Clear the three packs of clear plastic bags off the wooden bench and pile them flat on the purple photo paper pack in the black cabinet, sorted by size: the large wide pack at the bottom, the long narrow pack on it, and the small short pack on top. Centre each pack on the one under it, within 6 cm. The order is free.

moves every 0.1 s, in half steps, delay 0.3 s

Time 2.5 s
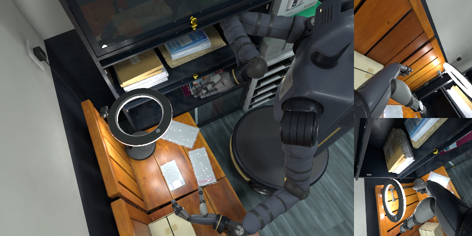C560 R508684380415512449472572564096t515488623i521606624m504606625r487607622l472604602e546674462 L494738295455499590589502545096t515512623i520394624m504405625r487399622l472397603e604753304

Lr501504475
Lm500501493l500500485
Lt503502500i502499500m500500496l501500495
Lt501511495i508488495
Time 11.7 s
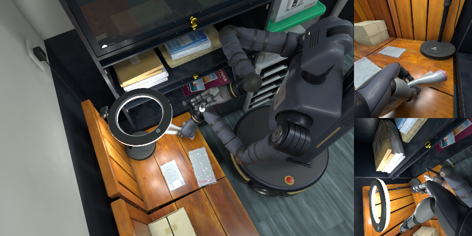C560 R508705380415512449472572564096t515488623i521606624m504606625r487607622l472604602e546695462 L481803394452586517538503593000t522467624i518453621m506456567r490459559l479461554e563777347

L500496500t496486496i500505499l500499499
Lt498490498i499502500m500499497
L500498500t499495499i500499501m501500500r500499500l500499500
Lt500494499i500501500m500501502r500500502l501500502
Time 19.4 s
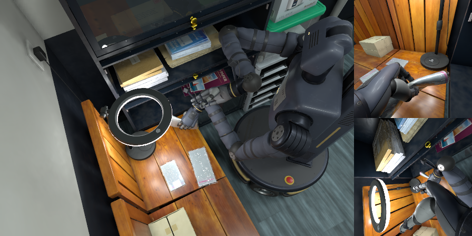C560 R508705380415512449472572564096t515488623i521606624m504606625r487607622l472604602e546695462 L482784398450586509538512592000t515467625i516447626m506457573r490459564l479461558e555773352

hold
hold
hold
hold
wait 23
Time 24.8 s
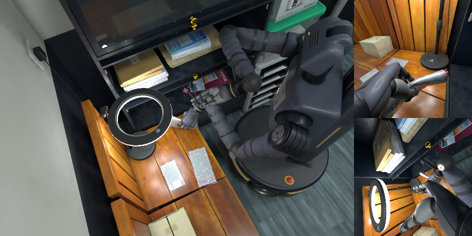C560 R508705380415512449472572564096t515488623i521606624m504606625r487607622l472604602e546695462 L483783398450586510540513591000t515467625i516447626m506457573r490459564l479461558e555773351

L517484517490532507500
L517486517489534509500
L517486517489534509500e492500460
L517488517490534510500
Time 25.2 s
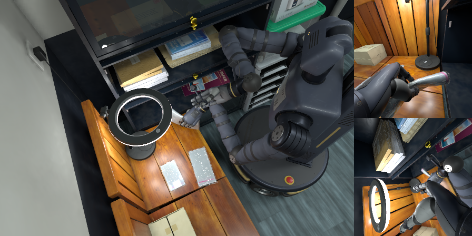C560 R508705380415512449472572564096t515488623i521606624m504606625r487607622l472604602e546695462 L486780401448585513555521581000t515467625i516447626m506457573r490459564l479461558e555774347

L516488519492534511500
L518492520492536511500
L518494520492536511500
L516496519492534511500
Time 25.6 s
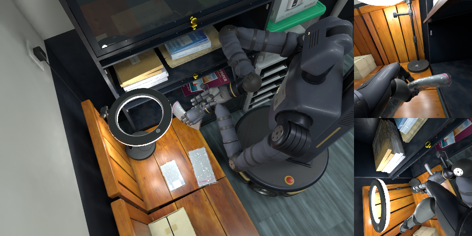C560 R508705380415512449472572564096t515488623i521606624m504606625r487607622l472604602e546695462 L490777405446582521573533560000t515467625i516447626m506457573r490459564l479461558e554774337

L517496522494534513500
L517496522496534512500
L518498520496534512500
L516498519495534514500e482486456
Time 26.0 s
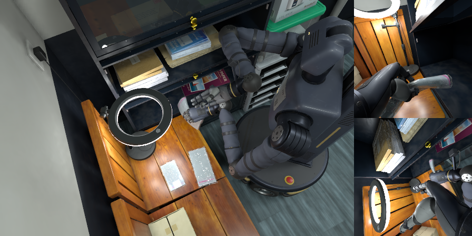C560 R508705380415512449472572564096t515488623i521606624m504606625r487607622l472604602e546695462 L493776410446579528581541541000t515467625i516447626m506457573r490459564l479461558e553774331

L515498520497534515500e481482455
L515498520500534514500
L517498522500536514500
L515498520500536514500
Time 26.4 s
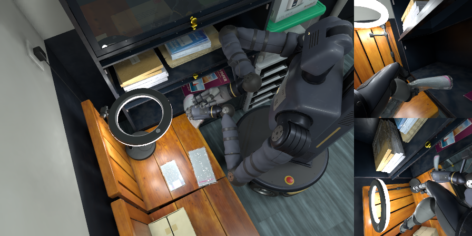C560 R508705380415512449472572564096t515488623i521606624m504606625r487607622l472604602e546695462 L496776414446575539584551518000t515467625i516447626m506457573r490459564l479461558e551772322

L515498520501534513500
L516498519502534514500
L515498520502534514500
L513498519502534514500
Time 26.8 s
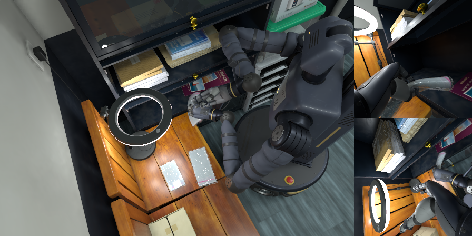C560 R508705380415512449472572564096t515488623i521606624m504606625r487607622l472604602e546695462 L500776419451570552580560496000t515467624i516447626m506457573r490459564l479461558e547768314

L515498520505534513500
L515498520505536513500
L513498519506536512500
L513498519508534513500
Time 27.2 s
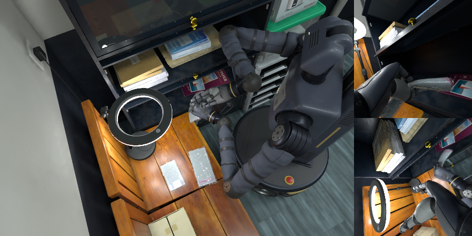C560 R508705380415512449472572564096t515488623i521606624m504606625r487607622l472604602e546695462 L503775424458564565570568478000t515467624i516447626m506457573r490459564l479461558e544764307

L512498518507530510500
L510500517506526509500
L506500509504516505500
hold
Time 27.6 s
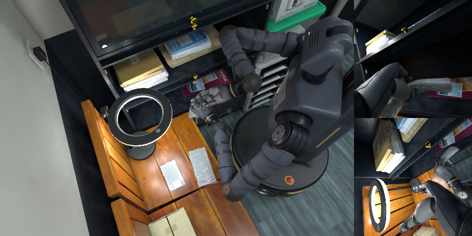C560 R508705380415512449472572564096t515488623i521606624m504606625r487607622l472604602e546695462 L507775429471557577556575466000t515467624i516447626m506457573r490459564l479461558e543761304

hold
hold
hold
hold
